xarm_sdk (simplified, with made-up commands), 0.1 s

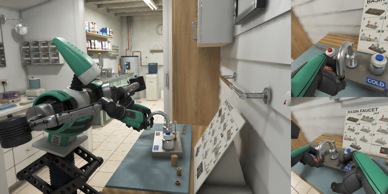R 450 -129 154, -14 69 -71, 98 19 -1, 45, tips 15 17 125, 24 77 125, 6 77 125, -10 40 66, -21 39 59. L 481 -9 116, 33 -27 -91, -69 -72 -4, 18, tips 15 -28 124, 24 -61 126, 7 -62 125, -10 -43 56, -22 -42 51. Base. Camera 713 -1161 470, -20 96 -17, 98 20 -2
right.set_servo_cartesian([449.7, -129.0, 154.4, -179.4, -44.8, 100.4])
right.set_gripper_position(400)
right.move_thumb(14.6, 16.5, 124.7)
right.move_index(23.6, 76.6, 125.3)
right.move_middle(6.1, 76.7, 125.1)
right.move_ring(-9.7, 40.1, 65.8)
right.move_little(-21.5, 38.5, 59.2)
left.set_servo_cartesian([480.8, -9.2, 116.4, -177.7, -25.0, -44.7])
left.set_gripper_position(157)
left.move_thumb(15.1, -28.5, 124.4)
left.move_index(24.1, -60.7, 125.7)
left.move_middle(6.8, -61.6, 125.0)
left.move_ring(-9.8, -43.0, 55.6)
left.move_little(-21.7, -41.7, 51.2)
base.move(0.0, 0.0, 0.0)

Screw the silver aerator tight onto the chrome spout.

right.set_servo_cartesian([449.4, -128.6, 154.1, -179.4, -44.7, 100.4])
right.set_gripper_position(397)
right.move_thumb(14.7, 17.3, 124.7)
right.move_middle(6.1, 76.0, 125.0)
right.move_ring(-9.8, 40.0, 65.8)
right.move_little(-21.1, 38.7, 59.5)
left.set_servo_cartesian([481.8, -10.9, 116.3, -177.8, -25.1, -44.9])
left.set_gripper_position(26)
left.move_thumb(17.3, -40.7, 121.3)
left.move_index(22.9, -53.2, 123.8)
left.move_middle(6.0, -58.2, 123.4)
left.move_ring(-9.9, -43.2, 55.2)
left.move_little(-21.2, -41.2, 51.6)
base.move(0.0, 0.1, 0.0)
